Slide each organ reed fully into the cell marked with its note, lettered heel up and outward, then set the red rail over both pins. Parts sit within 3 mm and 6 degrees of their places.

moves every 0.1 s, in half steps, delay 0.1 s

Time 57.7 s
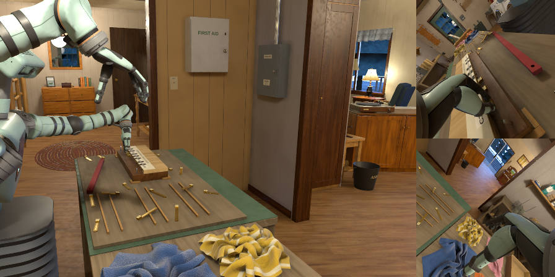C513 R451528437500600500592500540081t513490603i518589604m503590605e377519391 L396618658495600497454500589001t513471605i514451605m505462552e344580627

Lt500497499i500503499
L500496500t500501500i500499500
Lt500501500i500499500
L498498498t500502500i500498500
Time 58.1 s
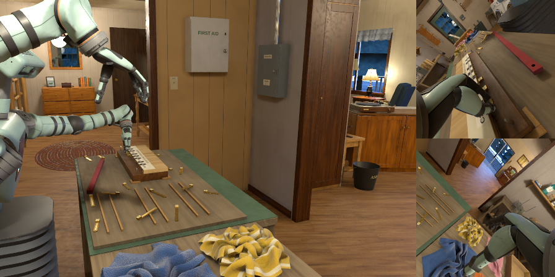C513 R451528437500600500592500540081t513490603i518589604m503590605e377519391 L396618659495600497454500589003t513472605i513450605m505462552e344580627

Lt500503500i500498500
L495496495t500507500i500494500m500500501
L491492495t500508499i500493500m500500502
L491486493t500505499i500495500m500501505
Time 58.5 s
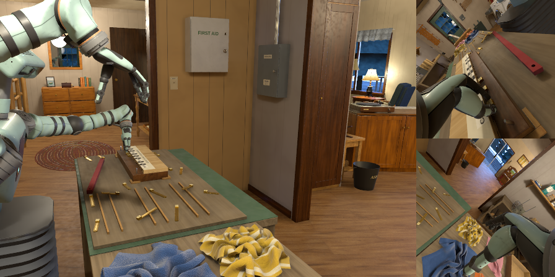C513 R451528437499600500592500540081t513490603i518589604m503590605e377519391 L396618658495600498454500589009t513476605i513446605m505462553e344580627

L496476485500498500500i499498500m500500505
L509460469500494500500m500500505
L520448450500488498500m500500505
L533444428500484498500m500500502
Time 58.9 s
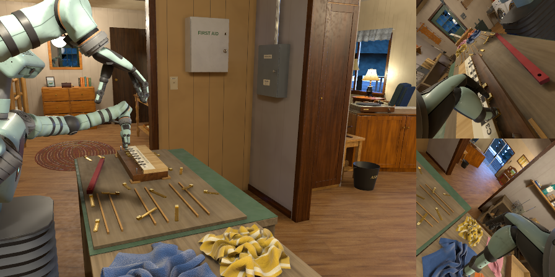C513 R451528437499600500592500540081t513490603i518589604m503590605e377519391 L397612654495600498452499587014t513479604i513442605m505463558e339580628

L544446414501480496500m500500502
L551458405501478496500m500500502e494520497
L554472401501476496500e505526493
L556484397501474496500e514526490
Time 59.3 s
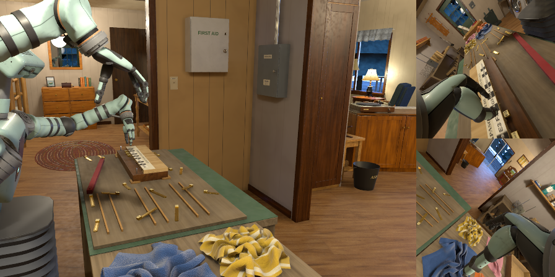C513 R451528437500600500592500540081t513490603i518589604m503590605e377519391 L407603635497600500439498579014t513480604i512442605m506463561e334582629

L558492396501474496500
L558494396501474494500
L559494394501474494500
L558494396501476496500
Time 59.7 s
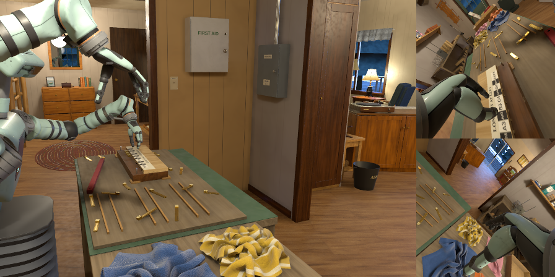C513 R451528437499600500592500540081t513490603i518589604m503590605e377519391 L420601613499600501425499566014t513480604i512442605m506463562e337587627

L558494396501476496500e558514477
L559494394503474496500e565514472
L559494394503474496500e570506466
L559496394503474496500e575500459
